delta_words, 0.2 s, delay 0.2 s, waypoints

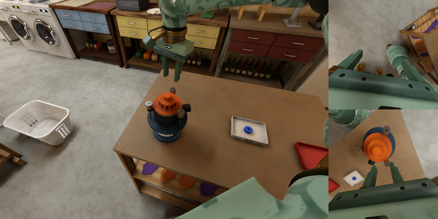R 25 287 415, -1 100 -1, -79 0 61, 36. L -508 215 91, 0 100 0, 92 0 39, 110. Base. Head -23 48. Camera 573, 0 74 67, 100 0 0

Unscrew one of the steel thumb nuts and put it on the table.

R right 16 down 25 away 24 cw 13 L near 1 tipaway 0 B500500500 E504499
